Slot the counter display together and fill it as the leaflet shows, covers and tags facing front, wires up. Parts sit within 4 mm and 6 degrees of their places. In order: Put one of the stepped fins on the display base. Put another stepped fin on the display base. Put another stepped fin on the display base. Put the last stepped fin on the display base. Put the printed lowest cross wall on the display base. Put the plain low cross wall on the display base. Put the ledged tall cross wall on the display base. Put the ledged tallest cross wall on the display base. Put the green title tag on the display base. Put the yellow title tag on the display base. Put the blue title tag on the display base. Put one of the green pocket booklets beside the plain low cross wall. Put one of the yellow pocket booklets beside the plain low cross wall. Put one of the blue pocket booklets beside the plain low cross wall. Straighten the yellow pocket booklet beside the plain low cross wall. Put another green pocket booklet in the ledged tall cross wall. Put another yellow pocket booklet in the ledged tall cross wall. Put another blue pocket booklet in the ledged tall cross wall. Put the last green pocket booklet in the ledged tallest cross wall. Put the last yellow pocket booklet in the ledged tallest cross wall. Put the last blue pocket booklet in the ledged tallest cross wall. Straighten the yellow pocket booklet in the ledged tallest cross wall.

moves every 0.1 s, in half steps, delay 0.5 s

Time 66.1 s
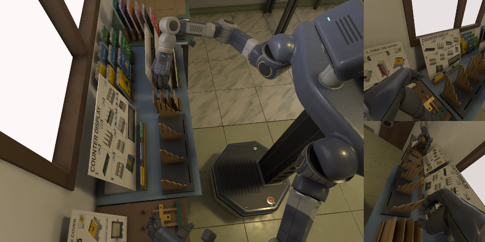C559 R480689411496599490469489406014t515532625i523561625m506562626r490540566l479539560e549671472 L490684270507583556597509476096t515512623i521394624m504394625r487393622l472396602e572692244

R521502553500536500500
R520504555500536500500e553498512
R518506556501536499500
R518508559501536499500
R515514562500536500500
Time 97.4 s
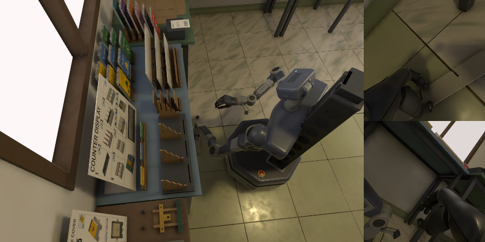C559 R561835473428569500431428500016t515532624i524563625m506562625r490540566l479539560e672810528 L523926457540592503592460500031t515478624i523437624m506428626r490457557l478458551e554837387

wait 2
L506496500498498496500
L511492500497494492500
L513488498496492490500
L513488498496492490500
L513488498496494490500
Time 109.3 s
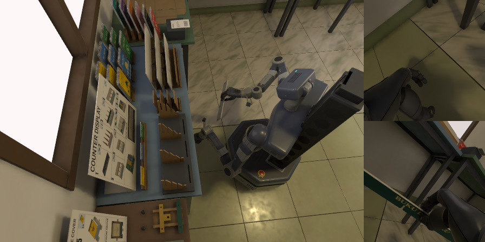C559 R571825484450586508418450527000t515541624i523555625m507555625r490543556l478542551e668789535 L533893437540590515591460496057t515489624i524418625m506417625r490460566l478461560e576845360

R515466522490524476500
R513470518492522479500m498489495
R510476515494516483500
R507484510496510490500
Ri498491496m500491495
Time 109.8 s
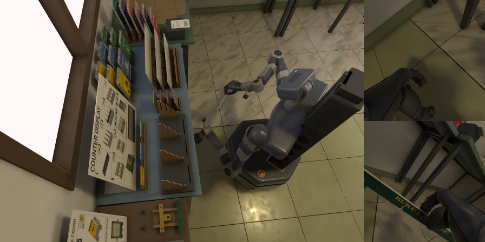C559 R577815491474596509418473551000t515541624i524555625m507555625r490543556l478542551e658776537 L533893437541590515591460496057t515489624i524418625m506417625r490460566l478461560e576845360

hold
hold
Rm499490494
hold
R501500499
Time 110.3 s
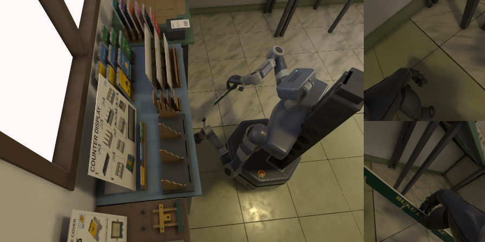C559 R581809495493600505425491566000t515541624i524555625m506554625r490543556l478542551e654769536 L533893437540590515591460496057t515489624i524418625m506417625r490460566l478461560e576845360

hold
hold
hold
Rt504526488i497488495m498487493
Rt504527487i497487494m498486492
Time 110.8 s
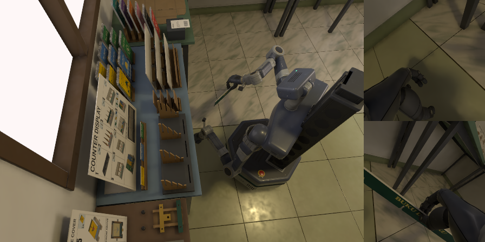C559 R581808495493600505425491566000t515541624i524555625m507555625r490543556l478542551e654769536 L533893437540590515591460496057t515489624i524418625m506417625r490460566l478461560e576845360

Rm499486493
Rm500487493
hold
Rm496485491
R501498499
R501492499 L500494500
R501482499e499480499 L500484500e499488499
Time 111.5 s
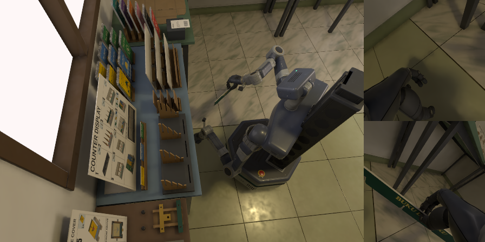C559 R581809495493600505425491566000t515542624i524555625m506555625r490543556l478542551e654769536 L533893437540590515591460496057t515489624i524418625m506417625r490460566l478461560e576845360

R500472500e499466499 L500472500e500474500
R500462500e499460499 L500462500e500462500
R500454500e497458500 L500456500e499458499
R501446499e497454500 L501446499e497456500
R501448499e499454499 L501448499e499458499
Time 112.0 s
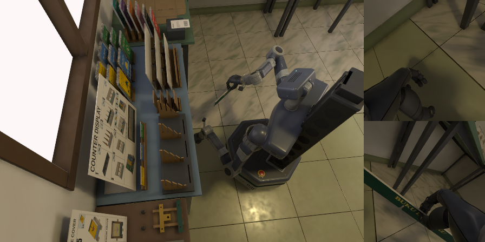C559 R581808495493600505425491566000t516541624i524555625m509554624r490543556l478542551e654769536 L533893437541590515591460496057t515489624i524418625m506417625r490460566l478461560e576844360

R501456499e499458499 L500456500e499460499
R500460500t504527487i497488495m496484491e499462499 L500460500e500460500
R500458500e500460500 L500458500e500458500
R503456500m497485492e500458500 L500456500e500458500
R503460500i497487494m500489494e500460500 L501460499e500458500
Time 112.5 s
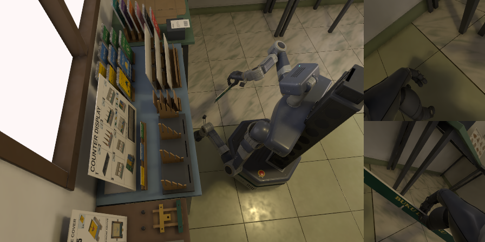C559 R581797495493600505425491566000t516541624i524555625m509554624r490543556l478542551e654758536 L533882438540590515591460496057t515489624i524418625m506417625r490460566l478461560e575835360

R501460499e497460500 L501460499e501458499
R501458499t503527487m497486492e497458500 L500458500e500458500
R501456499m499488493e499456499 L500458500e500458500
R500456500e499456499 L501456499e499458499
R500458500m497486492e499458499 L501458499e499458499
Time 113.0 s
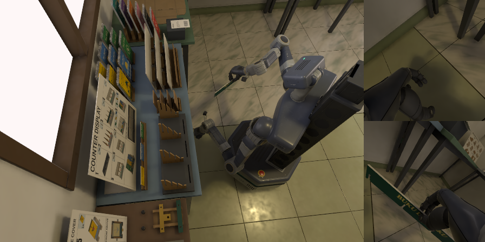C559 R581785495493600505425491566000t516541624i524555625m506554624r490543556l478542551e654746536 L533870438540590515591460496057t515489624i524418625m506417625r490460566l478461560e575823360

R501458499i498486494m501490495e499460499 L500458500e500458500
R501456499e499458499 L500458500e500458500
R501458499m499488493e499458499 L501458501e500458500
R501460499i496488495m499486492e500460500 L500460500e500458500
R501464499e500462500 L501464499e501458499
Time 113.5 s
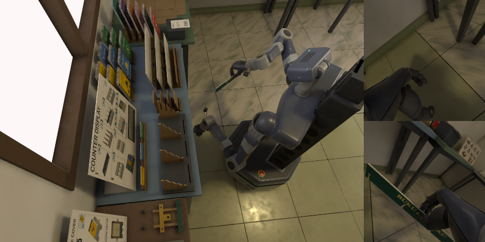C559 R581774495493600505425491566000t515541624i523555625m504554624r490543556l478542551e654734536 L533858437540590515591460496057t515489624i524418625m506417625r490460566l478461560e575812360

R501472501e500468500 L501472499e503464500
R501484501t502527487i497487494m496485491e500480500 L501484499e503478500
R501492499500500500500e497494500 L500494500e500494500
Le499500499
Rm500489494
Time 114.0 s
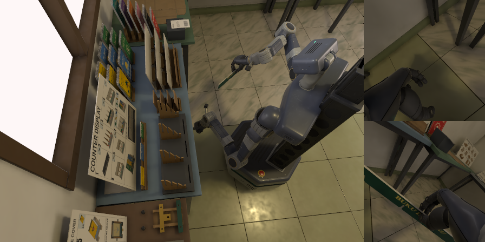C559 R581762495493600505425491566000t516541624i525555625m507554625r490543556l478542551e654723536 L533847438540590515591460496057t515489624i524418625m506417625r490460566l478461560e575800360

hold
hold
Rm498488494l501499503
hold
Rl501498503
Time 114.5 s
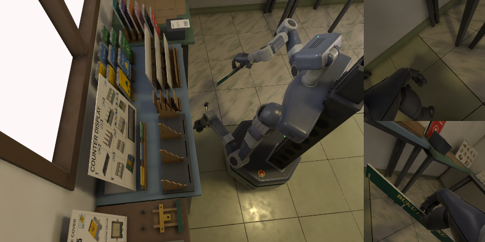C559 R581759495493600505425491566000t516541624i523555625m505554624r490543556l478542551e654719536 L533844438541590515591460496057t515489624i524418625m506417625r490460566l478461560e576795360

Rl502498502
Rl502498502
Rl502498502
hold
hold
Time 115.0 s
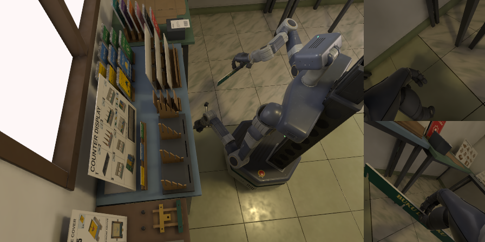C559 R581759495493600505425491566000t515541624i523555625m505554625r490543556l478541553e654718536 L533843438540590515591460496057t515489624i524418625m506417625r490460566l478461560e576795360

hold
L501496499
R501490499e500492500 L501490499e500492500
R501480499e500480500 L500482500e500482500
R500472500e500472500 L500474500e500472500
R500466500e500466500 L501466499e500466500
R501458499e499460499 L501456499e499460499
R501450499e499456499 L500450500e497458500
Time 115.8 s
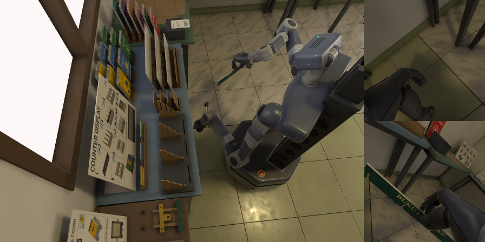C559 R581758495493600505425491566000t515541624i523555625m504554625r490543556l480537556e654718536 L533843438540590515591460496057t515489624i524418625m506417625r490460566l478461560e576795360

R501446499e499454499 L500446500e497458500
R501452499e499458499 L501452499e497458500
R501458499e500460500 L501458499e499458499
R501460499e500460500 L501460499e500458500
R503458500e500460500 L500458500e500458500
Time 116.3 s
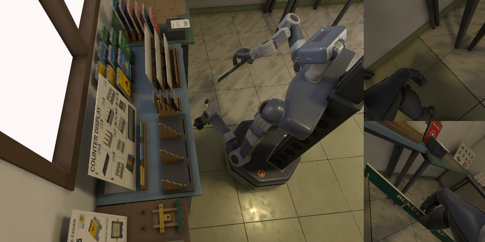C559 R581749495493600505425491566000t515541624i523555625m504554625r490543556l480537556e654710536 L533833438540590515591460496057t515489624i524418625m506417625r490460566l478461560e576787360

R503456500e500458500 L500458500e500458500
R501456499e500458500 L501456499e499458499
R501458499e497460500 L501458499e499458499
R501458499e499458499 L501458499e500458500
R501456499e500456500 L500456500e500458500
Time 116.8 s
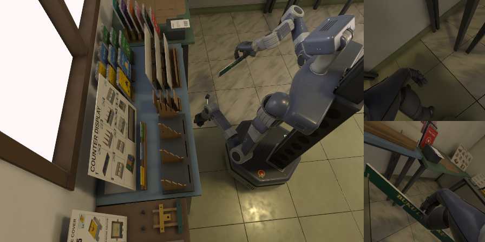C559 R581736495493600505425491566000t515541624i523555625m504554625r490543556l480537556e654698536 L533821438540590515591460496057t515489624i524418625m506417625r490460566l478461560e575775360

R501458499e500458500 L501458499e500458500
R501456499e500460500 L503458500e499458499
R501456499e499460499 L501456499e497458500
R500458500e500460500 L500458500e500458500
R501456499e500458500 L500458500e500458500
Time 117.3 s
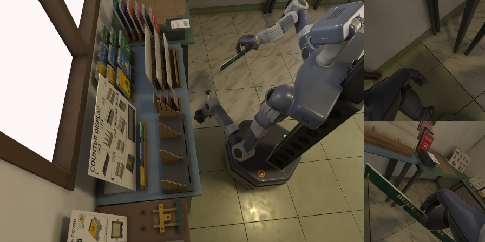C559 R581725495493600505425491566000t515541624i523555625m504554625r490543556l480537556e654687536 L533809438540590515591460496057t515489624i524418625m506417625r490460566l478461560e575764360

R501456499e500458500 L501458499e500458500
R501456499e500458500 L501456499e499458499
R501460499e500460500 L501458499e500458500
R501458499e500458500 L501458499e500458500
R501456499e500458500 L501458499e499458499
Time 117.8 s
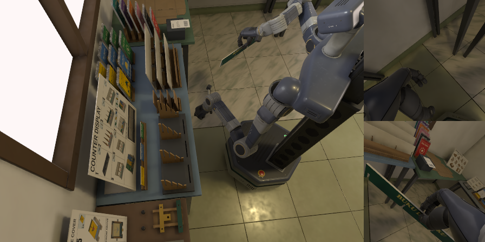C559 R581713495493600505425491566000t515541624i523555625m504554625r490543556l480537556e654675536 L533798438540590515591460496057t515489624i524418625m506417625r490460566l478461560e575752360

R501456499e500460500 L500458500e497458500
R501460499e500460500 L500460500e500458500
R501466499e500462500 L501466499e503458500
R503474500e500468500 L501474499e503464500
R503482500e500480500 L501482499e500478500
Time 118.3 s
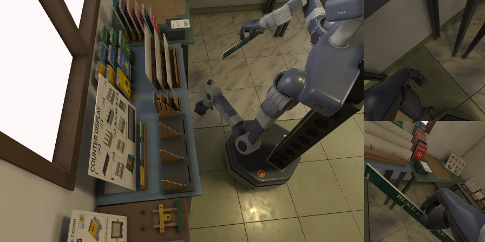C559 R581702495493600505425491566000t515541624i523555625m504554625r490543556l480537556e654663536 L533786438540590515591460496057t515489624i524418625m506417625r490460566l478461560e576741360

R501490499 L503490500e499492499
hold
hold
hold
R500496497501498499500 L504470496502504504500
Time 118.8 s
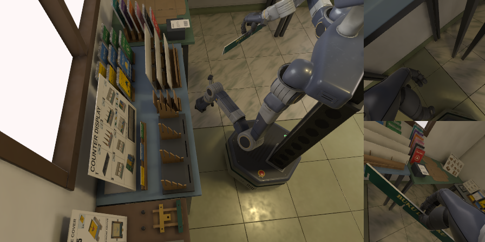C559 R581693495493600505426491566000t515541624i523555625m504554625r490543556l480537556e654653536 L533777438540590515591460496057t515489624i524418625m506417625r490460566l478461560e576729360

R498496496 L510440493504510507500
R498498496501498499500 L515416490504516507500
R498498496501496499500 L520400488506518508500e478486479
R497498494501496496500 L518392487506518508500
R497498494 L518392487506520508500
R497498494501498499500 L520392488506520508500
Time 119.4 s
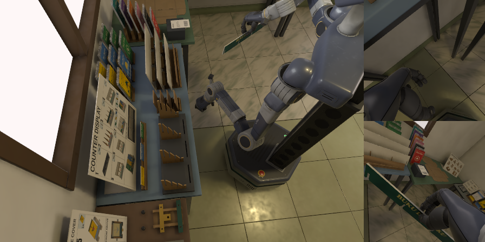C559 R581692495493600506425491566000t515541624i523555625m504554625r490543556l480537556e654652536 L533774438540591515592461495057t515489624i524418625m506417625r490460566l478461560e576728360

R498498496501496499500 L520392488506520508500e448474494
R498498496501496499500 L520392488506520508500e436468497
R498498496500496497500 L520392488506520508500e428460500
R498498496501496496500 L511392488507522510500e412436488
R497498494 L500392486507524510500e405406467
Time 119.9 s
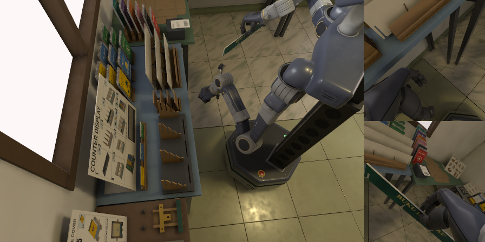C559 R580692494496600506423493564000t515541624i523555625m504554625r490543556l480537556e652651535 L537748435534593514593469478056t515489624i524418625m506417625r490460566l478461560e572725355

R497498494501498499500 L485394481507524510500e418388449
R498498496501496499500 L470398479507524510500e442390442
R498498496503496497500 L453406477510526510500e474416452
R498498496 L440412476510526510500
R498498496500498497500 L432420476509524511500
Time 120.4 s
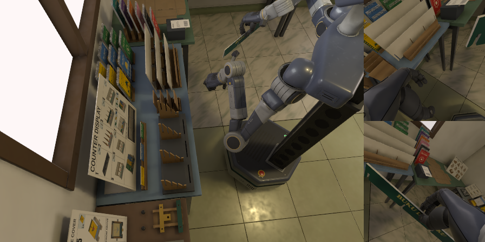C559 R579692494498600507421494561000t515541624i523555625m504554625r490543556l480537556e650650535 L542722432529595514590479461056t515489624i524418625m506417625r490460566l478461560e554715353

R498498496500496497500 L430430477509524511500
R500498497501496499500 L443444481507520510500
R500498497501498499500 L460460487504512507500
L481478493503506503500
L496492496501502501500
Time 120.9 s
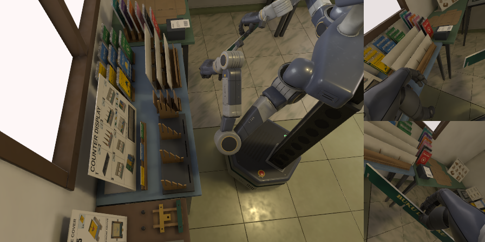C559 R578692492500600509419495559000t515541624i523555625m504554625r490543556l480537556e648649535 L531692426521597515578492438056t515489624i524418625m506417625r490460566l478461560e540691341

hold
L503500500
hold
hold
hold
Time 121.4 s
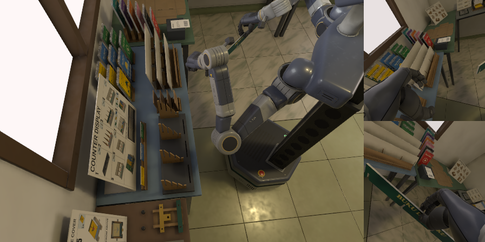C559 R577692492502600509418496557000t515541624i523555625m504554625r490543556l480537556e647649534 L518679422517597517568501426056t515489624i524418625m506417625r490460566l478461560e538685340

R504498498 L504500501
hold
L503498500
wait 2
B500501503
B502505510
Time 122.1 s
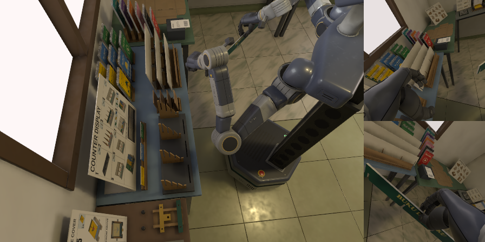C559 R578692492502600509418496557000t515541624i523555625m504554625r490543556l480537556e647649534 L518679422516597517568501426056t515489624i524418625m506417625r490460566l478461560e539686340

B503511521
B504517533
B506522544
B507527553
B507531561
B508534567
R503498497 B508536572
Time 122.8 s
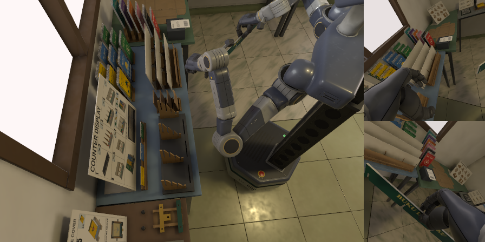C559 R575692490501600509417496555000t515541624i523555625m504554625r490543556l480537556e641649533 L517679419516597517569502428056t515489624i524418625m506417625r490460566l478461560e539686335

B508538576
B509539577
B509539577
B508538575
B508536572
